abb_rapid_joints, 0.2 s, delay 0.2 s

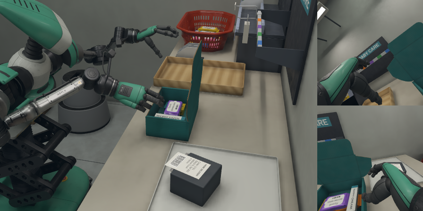R joints 127 62 -88 119 52 -55 110, 650 -121 956, 44 60 -67, 88 -43 19, 58, tips 15 10 125, 24 83 125, 6 83 125, -10 40 66, -21 39 60. L joints 49 62 -4 135 19 -58 50, 615 268 1012, 83 0 -55, -55 0 -83, 96, tips 15 12 123, 21 -106 124, 4 -106 125, -13 -107 122, -28 -104 102. Torso joints 70. Base. Camera 916 -1106 1521, -21 84 -50, 97 24 0
T_ROB_R: MoveAbsJ [126.8,61.8,-88.1,119.5,52.0,-55.1,110.4], vmax, fine, tool0;
T_ROB_R: g_MoveTo 57.7;
T_ROB_R: Set_thumb [15.1,10.4,124.5];
T_ROB_R: Set_index [23.7,82.9,125.3];
T_ROB_R: Set_middle [6.5,83.3,125.1];
T_ROB_R: Set_ring [-9.9,40.1,66.5];
T_ROB_R: Set_little [-21.4,39.2,60.0];
T_ROB_L: MoveAbsJ [49.1,62.4,-4.0,135.3,19.5,-57.6,50.3], vmax, fine, tool0;
T_ROB_L: g_MoveTo 96.0;
T_ROB_L: Set_thumb [15.1,12.0,123.1];
T_ROB_L: Set_index [21.1,-105.7,124.2];
T_ROB_L: Set_middle [4.0,-106.3,125.3];
T_ROB_L: Set_ring [-12.5,-106.9,121.6];
T_ROB_L: Set_little [-28.1,-104.4,102.2];
Set_torso [70.5];
Set_base [0.0,0.0,0.0];

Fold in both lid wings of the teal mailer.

T_ROB_R: MoveAbsJ [117.0,65.8,-85.1,110.8,40.2,-38.8,123.8], vmax, fine, tool0;
T_ROB_R: g_MoveTo 57.6;
T_ROB_R: Set_thumb [15.5,10.5,124.3];
T_ROB_R: Set_index [23.8,83.6,125.3];
T_ROB_R: Set_ring [-9.9,40.1,66.6];
T_ROB_R: Set_little [-21.0,38.5,59.4];
T_ROB_L: MoveAbsJ [71.2,41.1,-28.0,125.4,1.2,-64.6,47.6], vmax, fine, tool0;
Set_base [0.1,0.0,0.0];
